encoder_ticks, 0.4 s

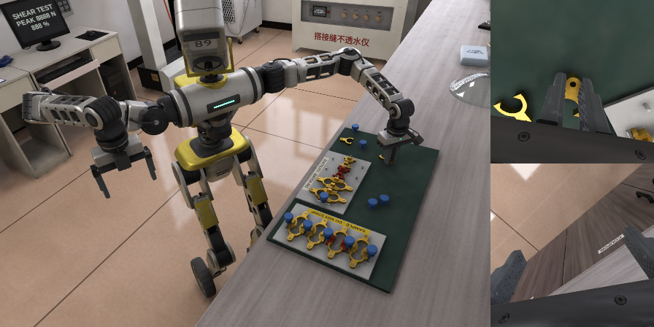R joints 12 114 13 118 -56 100 -149, 292 -362 297, 0 0 -100, 0 100 0, 110. L joints 92 82 -105 90 -90 77 -4, 392 496 43, 0 0 -100, -20 -98 0, 15. Torso joints 364. Base. Camera 1043 -392 881, -70 34 -63, 49 87 -8
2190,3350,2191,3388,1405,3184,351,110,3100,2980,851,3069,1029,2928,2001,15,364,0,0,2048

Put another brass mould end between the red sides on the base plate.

2190,3349,2190,3388,1405,3184,350,110,3106,2965,883,3223,1005,2968,2397,0,364,0,0,2048
